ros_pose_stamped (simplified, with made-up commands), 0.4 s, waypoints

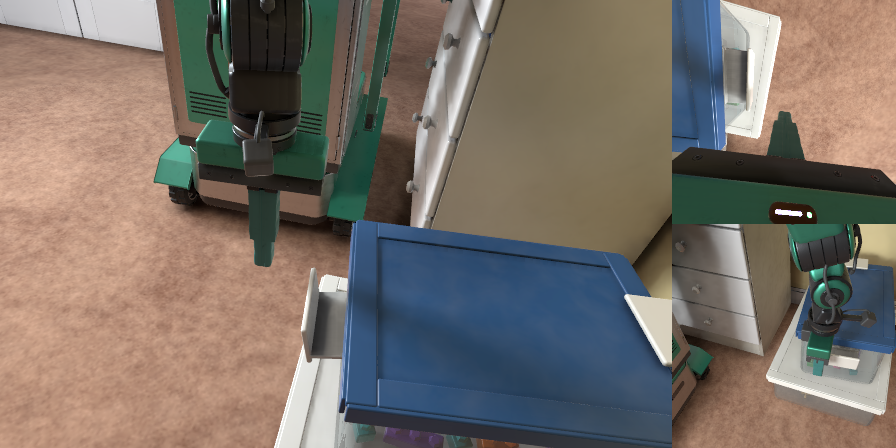R 804 160 383, -1 0 -100, 8 -100 0, 0. Camera 1190 278 773, -77 -7 -64, -17 98 11
pose: {position: {x: 0.8037, y: 0.1599, z: 0.3832}, orientation: {x: 0.999, y: 0.042, z: -0.005, w: 0.002}}
gripper: {position: 0.0000}

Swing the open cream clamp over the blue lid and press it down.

pose: {position: {x: 0.8537, y: 0.1682, z: 0.3565}, orientation: {x: 0.999, y: 0.050, z: -0.001, w: 0.001}}
